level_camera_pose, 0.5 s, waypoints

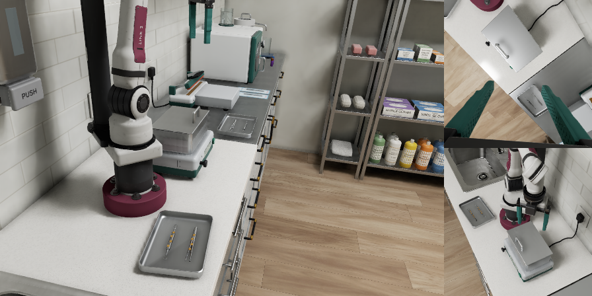R -58 188 1131, 0 100 0, -54 0 84, 80. Camera 587, 2 44 90, 100 -5 0
R485547533500600500446500584080

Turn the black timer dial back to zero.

R487552529496600495452503588074
